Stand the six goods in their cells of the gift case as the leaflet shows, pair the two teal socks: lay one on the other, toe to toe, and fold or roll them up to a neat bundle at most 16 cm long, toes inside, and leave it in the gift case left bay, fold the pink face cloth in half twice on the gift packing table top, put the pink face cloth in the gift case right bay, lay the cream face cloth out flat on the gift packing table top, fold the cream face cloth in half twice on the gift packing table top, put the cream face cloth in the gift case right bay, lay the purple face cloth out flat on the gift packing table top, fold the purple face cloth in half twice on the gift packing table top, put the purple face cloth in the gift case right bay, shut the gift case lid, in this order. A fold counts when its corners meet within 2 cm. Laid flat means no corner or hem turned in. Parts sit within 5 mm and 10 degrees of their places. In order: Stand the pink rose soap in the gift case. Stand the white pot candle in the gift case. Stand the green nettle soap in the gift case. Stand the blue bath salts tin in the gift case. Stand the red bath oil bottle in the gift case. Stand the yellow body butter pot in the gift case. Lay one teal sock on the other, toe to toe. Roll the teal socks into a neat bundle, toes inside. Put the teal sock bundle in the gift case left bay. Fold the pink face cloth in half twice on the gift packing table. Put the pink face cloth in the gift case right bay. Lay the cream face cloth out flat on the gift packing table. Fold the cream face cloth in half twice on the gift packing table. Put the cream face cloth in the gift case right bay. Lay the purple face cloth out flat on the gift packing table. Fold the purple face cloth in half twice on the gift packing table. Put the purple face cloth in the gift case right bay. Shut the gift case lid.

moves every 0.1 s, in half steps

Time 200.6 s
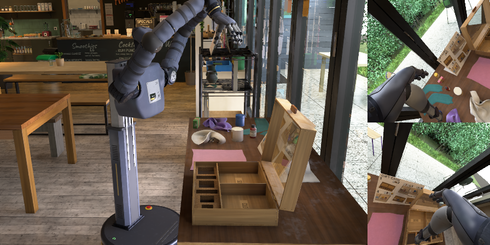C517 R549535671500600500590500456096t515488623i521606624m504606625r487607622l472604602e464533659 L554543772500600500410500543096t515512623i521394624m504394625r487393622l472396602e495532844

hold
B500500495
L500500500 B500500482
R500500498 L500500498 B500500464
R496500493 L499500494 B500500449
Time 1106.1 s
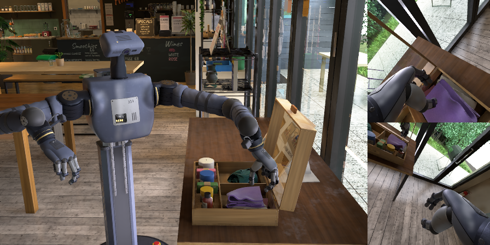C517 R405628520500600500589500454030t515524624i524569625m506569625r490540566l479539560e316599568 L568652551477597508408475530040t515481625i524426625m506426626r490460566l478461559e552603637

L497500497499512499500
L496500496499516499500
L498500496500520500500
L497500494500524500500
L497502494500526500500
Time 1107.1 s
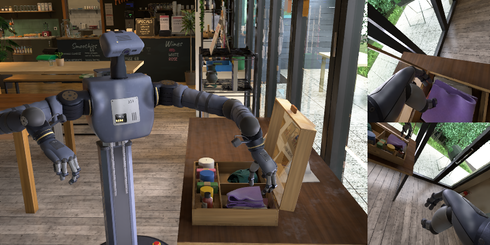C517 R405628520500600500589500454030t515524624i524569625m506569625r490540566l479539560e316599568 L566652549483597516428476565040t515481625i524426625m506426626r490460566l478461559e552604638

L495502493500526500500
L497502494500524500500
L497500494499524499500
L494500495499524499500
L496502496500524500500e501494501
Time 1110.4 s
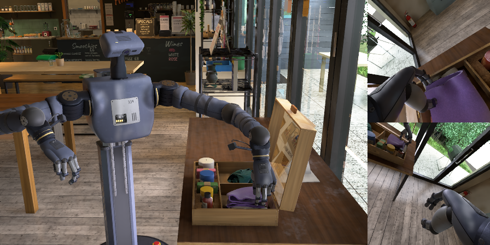C517 R405628520500600500589500454030t515524624i524569625m506569625r490540566l479539560e316599568 L565662547498597522490478597040t515481625i524426625m506426626r490460566l478461559e551609638

hold
hold
L498492496
L495482493500496500500
L491472498497490500500
L487466505493486499500
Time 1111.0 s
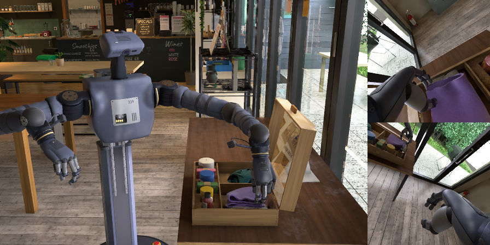C517 R405628519500600500589500454030t515524624i524569625m506569625r490540566l479539560e316599568 L564658546497598521487478597040t515481625i524426625m506426626r490460566l478461559e552608638

L484458512491480498500e518478530
L482452514491476498500e517476529
L481452515493476499500
L482458516493476499500
L483468522494474497500
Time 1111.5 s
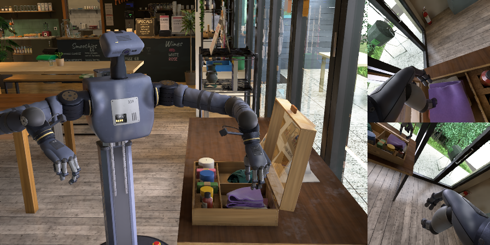C517 R405628520500600500589500454030t515524624i524569625m506569625r490540566l479539560e316599568 L560647550496599513466486593040t515481625i524426625m506426626r490460566l478461559e556603646

L484476526494474497500
L486480530494476497500
L486480530494476495500
L484480529494474495500
L483480528494474497500
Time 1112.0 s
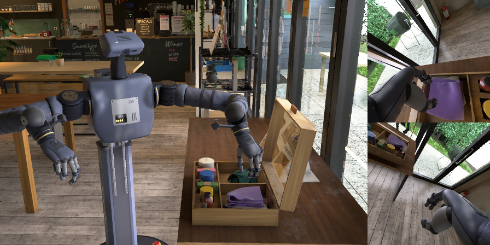C517 R405628520500600500589500454030t515524624i524569625m506569625r490540566l479539560e316599568 L556641557497600506447493584040t515481625i524426625m506426626r490460566l478461559e558602654

L484482529494476497500
L486482528496476496500
L487484523497478497500
L490486520497482497500
L492492515499488499500
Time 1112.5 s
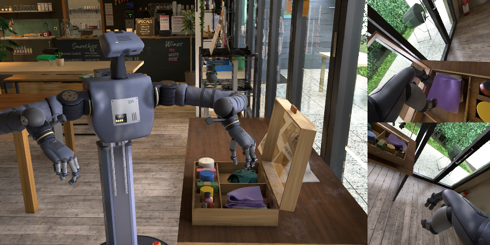C517 R405628520500600500589500454030t515524624i524569625m506569625r490540566l479539560e316599568 L552636564500600500428500569040t515481625i524426625m506426626r490460566l478461559e559601658

L495496509500494500500
L497498503500498500500
hold
hold
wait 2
L503504500500502500500
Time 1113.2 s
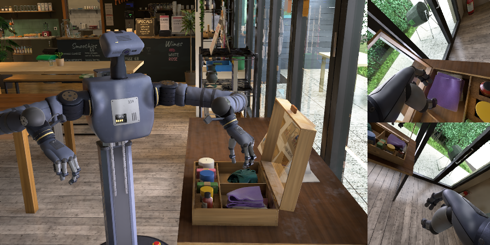C517 R405628520500600500589500454030t515524624i524569625m506569625r490540566l479539560e316599568 L551635565500600500426500567040t515481625i524426625m506426626r490460566l478461559e559601658

L507508498500506500500
L510514498500512500500
L511520497500516500500
L514524494500518500500
L518528492500520500500
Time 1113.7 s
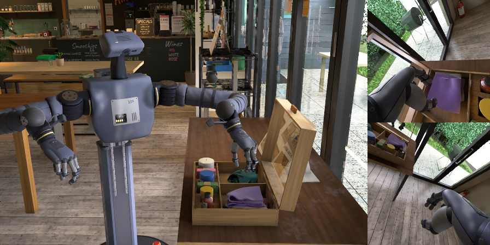C517 R405628520500600500589500454030t515524624i524569625m506569625r490540566l479539560e316599568 L553639564500600500433500574040t515481625i524426625m506426626r490460566l478461559e559602660

L518530492500522500500
L518530492500522500500e502502515
L518530492500522500500
L518528492499522499500
L517528494497522500500
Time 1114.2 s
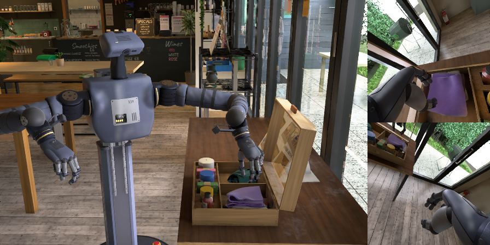C517 R405628520500600500589500454030t515524624i524569625m506569625r490540566l479539560e316599568 L559648562500600501452500587040t515481625i524426625m506426626r490460566l478461559e560604663

L520528493499522501500
L520532493500520500500
L515538492500518500500
L511540494500514500500
L508536497500508500500
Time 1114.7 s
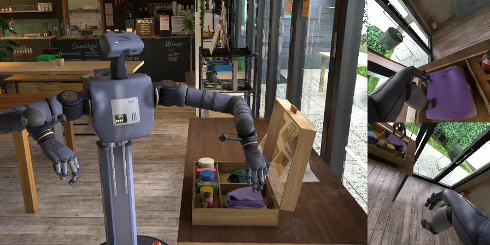C517 R405628520500600500589500454030t515524624i524569625m506569625r490540566l479539560e316599568 L563657560500600500468500595040t515481625i524426625m506426626r490460566l478461559e559607663

L506526500
L503518500499502499500
hold
L500502500
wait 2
L500502500
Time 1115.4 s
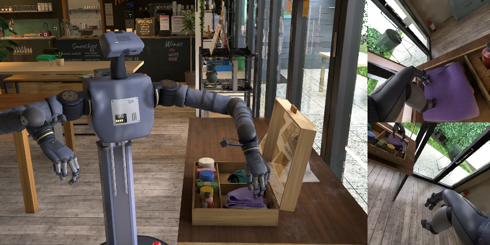C517 R405628520500600500589500454030t515524624i524569625m506569625r490540566l479539560e316599568 L564662559500600500470500595040t515481625i524426625m506426626r490460566l478461559e559609663

L500504500
L500508500
L500512500
L500514500
L500514500
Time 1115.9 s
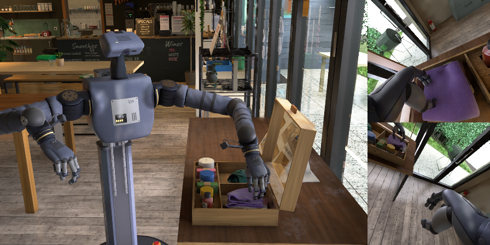C517 R405628520500600500589500454030t515524624i524569625m506569625r490540566l479539560e316599568 L564664559500600500470500595040t515481625i524426625m506426625r490460566l478461559e559610663

L499510501
L499506501i500499500
L500504500
hold
Lt501500500
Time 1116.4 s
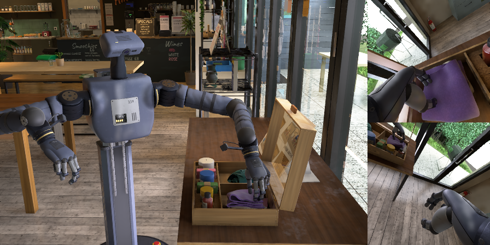C517 R405628520500600500589500454030t515524624i524569625m506569625r490540566l479539560e316599568 L564666559501600500470500595040t515481625i524426625m506425625r490460566l478461559e559610663

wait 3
Lm501500499
L500500497500502500500
L501500496
L501502493500502500500
L501502493500504500500t500500499
L501500493m500500501
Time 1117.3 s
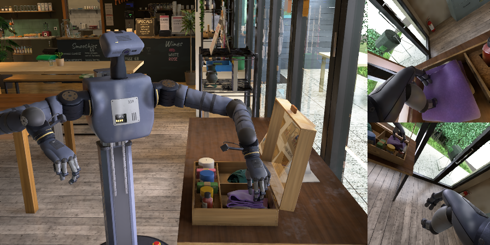C517 R405628520500600500589500454030t515524624i524569625m506569625r490540566l479539560e316599568 L564666558501600500472500596040t515481624i524427625m507426624r490460566l478461559e558611662

L503500494500502500500m499500501
L503502494500504500500i500498500
L503502494
L501500493500502500500t500499501m500499501
L501500493500504500500i500497501m500498501
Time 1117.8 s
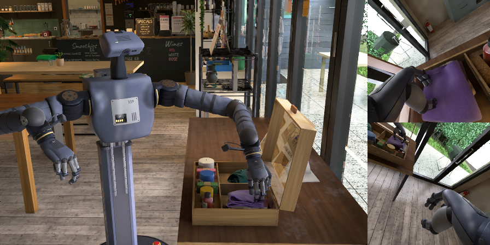C517 R405628520500600500589500454030t515524624i524569625m506569625r490540566l479539560e316599568 L565666557501600500474500597040t515482624i523426625m506427625r490460566l478461559e558611661

hold
L501502496
L501502496m500498500
L501502496500502500500t501498500i501499500
Lm500498500
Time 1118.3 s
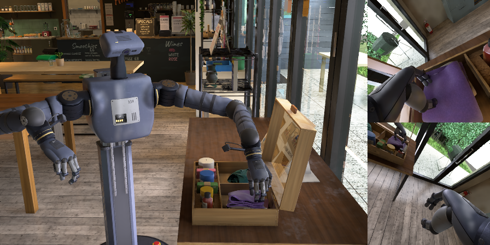C517 R405628520500600500589500454030t515524624i524569625m506569625r490540566l479539560e316599568 L565666556501600500476500597041t515481625i523425626m506426625r490460566l478461559e558611660

hold
hold
L500492500
L500482500t500499499
L499470499501498501500
L497462500501494501500e504478498
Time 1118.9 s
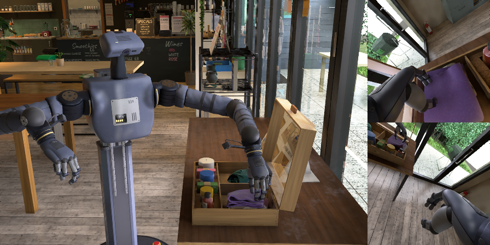C517 R405628520500600500589500454030t515524624i524569625m506569625r490540566l479539560e316599568 L565662556500600500476500597040t516480624i524425626m506425625r490460566l478461559e558610660

L497462500501486501500t499501500i499500500m500501500
L496470502501478501500i499501500
L493474502503476503500
L493474502504476501500
L493474502504476501500
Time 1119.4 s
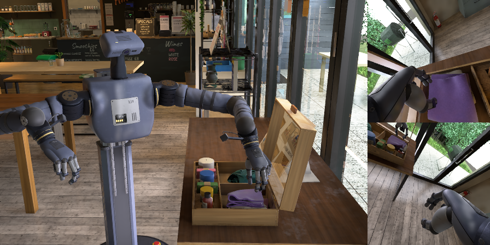C517 R405628520500600500589500454030t515524624i524569625m506569625r490540566l479539560e316599568 L563653556498600502459497591040t515481624i523425626m506426625r490460566l478461559e559606658

L493474502504474501500
L493474502501474501500
L494476503501476501500
L496474502504476501500
L494474500504476501500
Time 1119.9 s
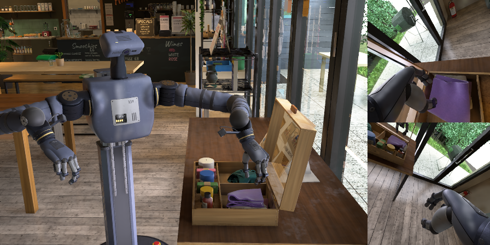C517 R405628520500600500589500454030t515524624i524569625m506569625r490540566l479539560e316599568 L562647557496600504438494578040t515481624i523425626m506426625r490460566l478461559e558603655

L493478502501476501500
L494480503501476501500
L497480503501476501500
L497480503501476499500
L497482503501474499500
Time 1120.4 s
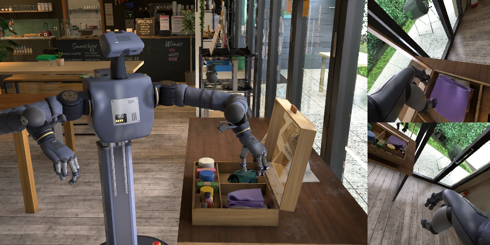C517 R405628520500600500589500454030t515524624i524569625m506569625r490540566l479539560e316599568 L561641558495600504422493562040t515481624i523425626m506426625r490460566l478461559e557601651

L497482503500476500500
L497484503500480500500
L499488504500484500500e498488490
L500492503500488500500
L499494501500492500500
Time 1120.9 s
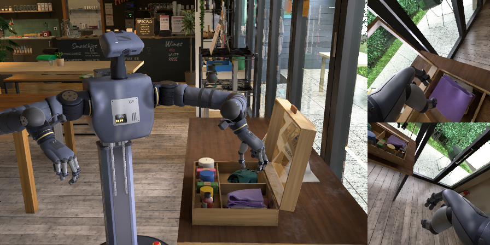C517 R405628520500600500589500454030t515524624i524569625m506569625r490540566l479539560e316599568 L560637558494600503412493547040t515481624i523425626m506426625r490460566l478461559e557599648

hold
hold
hold
L503504497501498501500
L507512495502496504500
L511522491502494507500
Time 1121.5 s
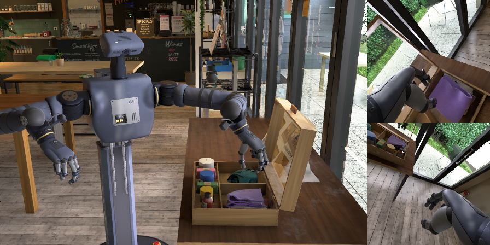C517 R405628520500600500589500454030t515524624i524569625m506569625r490540566l479539560e316599568 L560638558493600503411492545040t515481624i523425626m506426625r490460566l478461559e556599647

L518528486503492508500
L522532485505488510500
L523538483505486513500
L523542483505486513500
L522542482503488511500
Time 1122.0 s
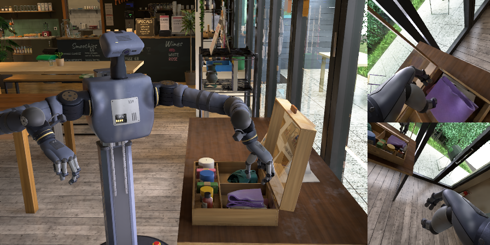C517 R405628520500600500589500454030t515524624i524569625m506569625r490540566l479539560e316599568 L566647554482598506408481534040t515481624i523425626m506426625r490460566l478461559e553603640

L518544486503490508500
L514546491503494506500
L507542495
L503534497
L500524497
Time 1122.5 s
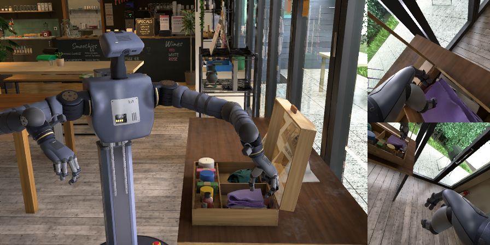C517 R405628520500600500589500454030t515524624i524569625m506569625r490540566l479539560e316599568 L568659551477597508408475529040t515481624i523425626m506426625r490460566l478461559e551607636

L500514500
L501508501
hold
hold
hold
L499500499
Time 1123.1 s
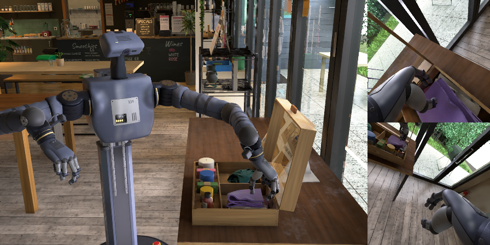C517 R405628520500600500589500454030t515524624i524569625m506569625r490540566l479539560e316599568 L569661551477597507407476529040t515481624i523425626m506426625r490460566l478461559e551608636

hold
L496500499
L494498497
L493498496
L493500496
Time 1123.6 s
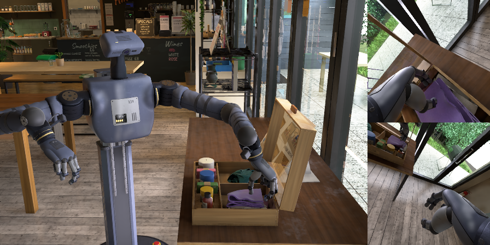C517 R405628520500600500589500454030t515524624i524569625m506569625r490540566l479539560e316599568 L567661550477597507407476529040t515481624i523425626m506426625r490460566l478461559e550608636

L493500496e500492497
L493500496
L493498496
L494500497
L497500497
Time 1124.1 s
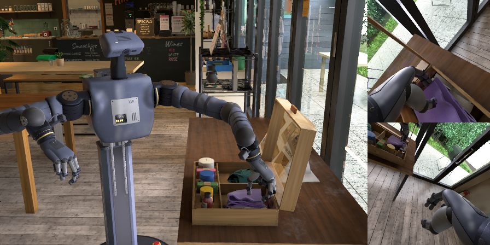C517 R405628520500600500589500454030t515524624i524569625m506569625r490540566l479539560e316599568 L566661549477597507407476529040t515481624i523425626m506426625r490460566l478461559e550607635

hold
hold
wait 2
L500492500
L503484500
L503472503499500499500
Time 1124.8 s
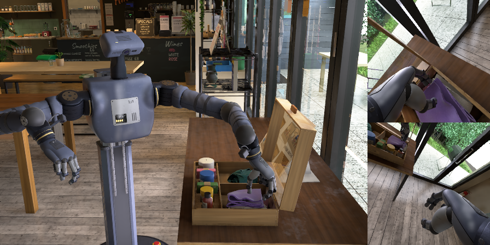C517 R405628520500600500589500454030t515524624i524569625m506569625r490540566l479539560e316599568 L566658549477597507407476529040t515481624i523425626m506426625r490460566l478461559e550607635

L502464507498500496500
L501456511500500494500
L498450514498500493500
L491454516497504489500
L484462521495506485500
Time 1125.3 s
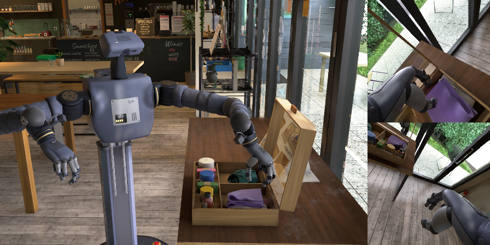C517 R405628520500600500589500454030t515524624i524569625m506569625r490540566l479539560e316599568 L565648552484598505406483531040t515481624i523425626m506426625r490460566l478461559e553603638

L481464524494508483500
L484466523494508483500
L487470520497506486500
L487476515497504489500
L491484510498504493500
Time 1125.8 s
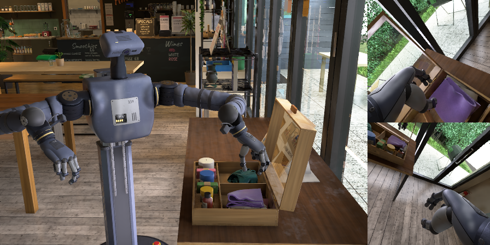C517 R405628520500600500589500454030t515524624i524569625m506569625r490540566l479539560e316599568 L561639558499600500407499537040t515481624i523425626m506426625r490460566l478461559e556601645

L493492507498502496500
L499496504
hold
hold
hold
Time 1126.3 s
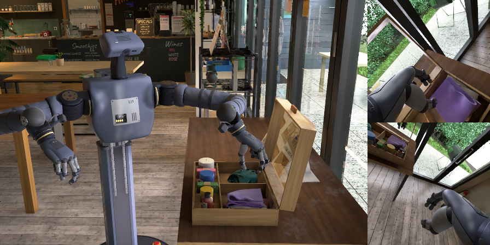C517 R405628520500600500589500454030t515524624i524569625m506569625r490540566l479539560e316599568 L561638558500600500407500538040t515481624i523425626m506426625r490460566l478461559e556600647

R500498500 L500498500e502490504
R500490500 L500490500e502484504
R500482500e500480500 L500480500e500480500
R500472500e500472500 L500472500e500472500
R499464501e500462500 L500464500e500462500
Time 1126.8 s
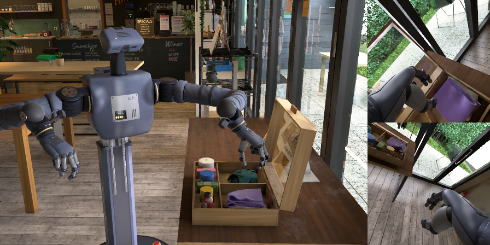C517 R405623519500600500589500454030t515524624i524569625m506569625r490540566l479539560e316595568 L561633558500600500407500538040t515481624i523425626m506426625r490460566l478461559e556596647

R499456501e500460500 L499454501e500458500
R500448500e501458499 L499448501e500456500
R500446500e503456497 L500448500e500454500
R500452500e501456499 L500454500e500456500
R501460501e500458500 L500460500e500458500
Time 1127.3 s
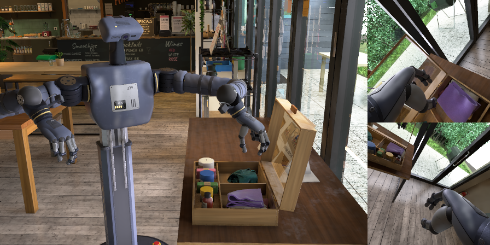C517 R405610520500600500589500454030t515524624i524569625m506569625r490540566l479539560e316583567 L561620558500600500407500538040t515481624i523425626m506426625r490460566l478461559e556584647

R500460500e500458500 L500460500e500458500
R500458500e500458500 L500458500e500458500
R500456500e500458500 L500456500e500458500
R500458500e500458500 L500458500e500458500
R500458500e500458500 L500458500e500458500
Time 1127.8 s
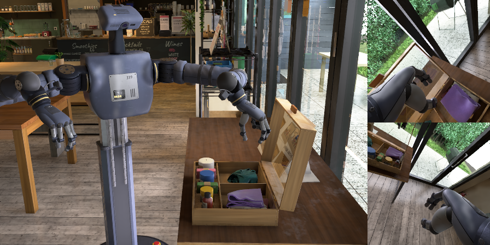C517 R405600520500600500589500454030t515524624i524569625m506569625r490540566l479539560e316572567 L561609558500600500407500538040t515481624i523425626m506426625r490460566l478461559e556572646

R500456500e500458500 L500456500e500458500
R500458500e499458501 L500458500e500458500
R499456501e500456500 L499456501e500456500
R499458501e500458500 L499458501e500460503
R500460500e500458500 L500460500e501458501
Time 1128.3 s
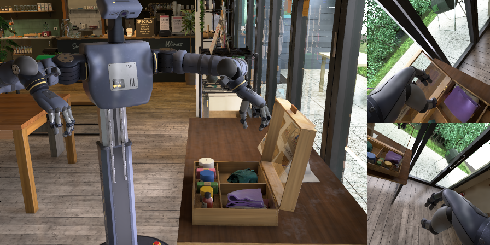C517 R405587520500600500589500454030t515524624i524569625m506569625r490540566l479539560e316560567 L561597558500600500407500538040t515481624i523425626m506426625r490460566l478461559e556560646

R501464501e500462500 L500464500e500462500
R500462500e500464500 L501462501e500464500
R500462500e500462500 L500462500e500464500
R500464500e500462500 L500464500e500462500
R500464500e500464500 L500464500e500462500
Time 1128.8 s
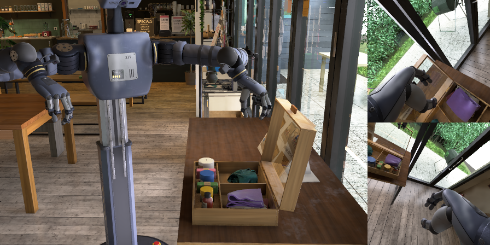C517 R405577520500600500589500454030t515524624i524569625m506569625r490540566l479539560e316550567 L561587558500600500407500538040t515481624i523425626m506426625r490460566l478461559e556550646

R500464500e500464500 L500464500e500464500
R500464500e500462500 L500462500e500464500
R500464500e499462501 L500464500e500464500
R499468501e499462501 L500470500e500464503
R499478501e497468503 L499480501e500470503
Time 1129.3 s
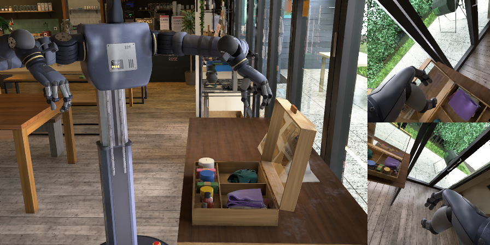C517 R405568520500600500589500454030t515524624i524569625m506569625r490540566l479539560e316539567 L561578558500600500407500538040t515481624i523425626m506426625r490460566l478461559e556540646

R500490500e499482501 L499488501
L500496500
hold
hold
hold
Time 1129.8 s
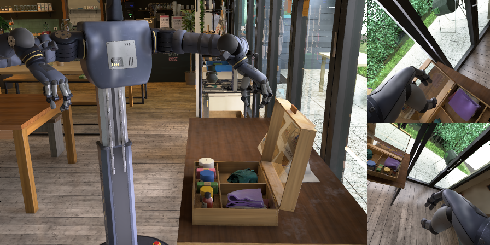C517 R405567519500600500589500454030t515524624i524569625m506569625r490540566l479539560e316537568 L561577558500600500407500538040t515481624i523425626m506426625r490460566l478461559e556538647

hold
L509498511497500500500t500496500i500506500m500505500
L519498520493496502500
L533500532487492502500i500506500m500505500
L546500542483490504500t500496500i500505500m500505500
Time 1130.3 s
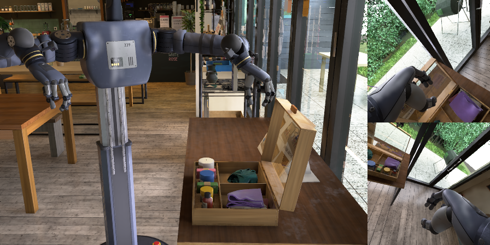C517 R405567519501600500589500454030t515524624i524569625m506569625r490540566l479539560e316537568 L566577563499600493406501534031t515477624i523432626m506431625r490460566l478461559e558539653

L556500554479488505500
L562500562476486505500t500497500
L565502565475486504500t500496500
L565502562473486505500t500496499i500503499m500503499
L565502562473484505500t500498500i501500500m500501500
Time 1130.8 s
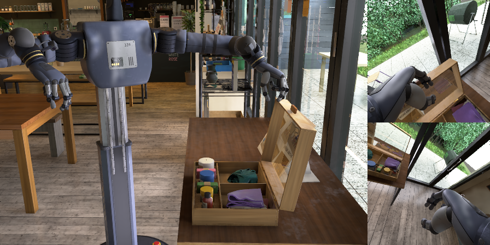C517 R405567520501600500589500454030t515524624i524569625m506569625r490540566l479539560e316537568 L583577578496595470402503521021t515472624i523436625m506435625r490460566l478461559e561540677

L564500564475484504500
L564500564476486505500i500499500
L564502561476486505500m500499500
L555502553478486504500
L545502543482490502500
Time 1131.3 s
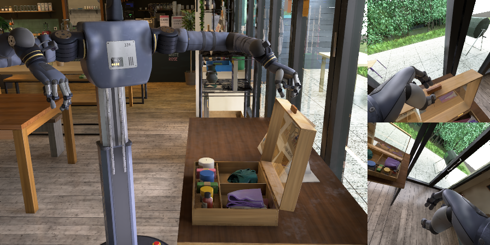C517 R405567520500600500589500454030t515524624i524569625m506569625r490540566l479539560e316537568 L600577593498586450400502507022t515472624i524435625m506435625r490460566l478461559e557537697

R500500500 L530500530489494503500
L519500518493496502500
L509500508
L503500503500498500500
L500500500
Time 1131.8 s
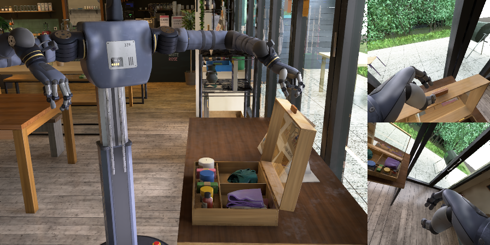C517 R405567520500600500589500454030t515524624i524569625m506569625r490540566l479539560e316537568 L603577597498584446400501504022t515472624i524435625m506434625r490460566l478461559e556535702

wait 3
L499500499
hold
L499500499
hold
hold
L498508496
L499516489t500495499i500502499m500502499r500500499
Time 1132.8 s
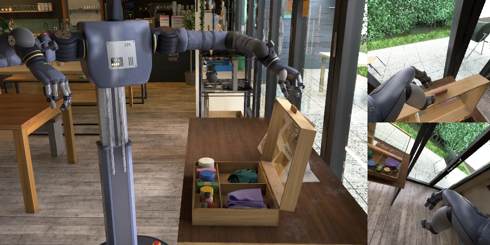C517 R405567520500600500589500454030t515524624i524569625m506569625r490540566l479539560e316537568 L603579596498584446400501504022t515472624i524435625m506434625r490460566l478461559e556535701

L501528482t500498500i500501500m500502500r500499500
L502536477t500495499i500502500m500503499r500500499
L500538476t501491497i499504499m500505498r500500497l501499498
L500534479t500502500i500499500m500499500r500500501l501500501e506508478
L498526485t500504501i500499500m500498501r500500501
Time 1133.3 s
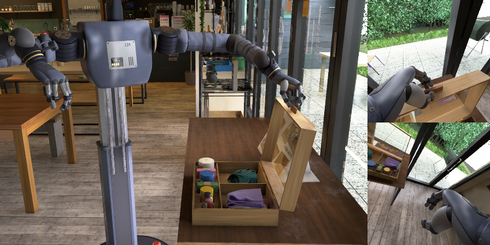C517 R405567519500600500589500454030t515524624i524569625m506569625r490540566l479539560e316537568 L603587590498584446400501504011t516464622i523439624m506438624r490460564l479461558e558539695

L499514489i501498501l500500502
L498508496
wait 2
Lt499501501
Lt499498501i500503500m500503500
L493498499499500499500t499497500i500502500m500501500l500500499
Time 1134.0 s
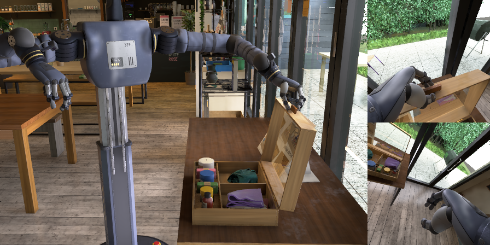C517 R405567520500600500589500454030t515524624i524569625m506569625r490540566l479539560e316537568 L603589589499584446400501504017t516469625i524437626m506437625r490460566l479461560e558539694

L483496501498500493500t500492498i499504499m500504499r500500497l500500497
L469494501498500490500t500495498m500502499
L456494501498500487500t500498499i499503499r500500497
L445492501498500482500t500500499r500500497l501499498
L438492503498500479500t500502501i500501500m500499501l501499498
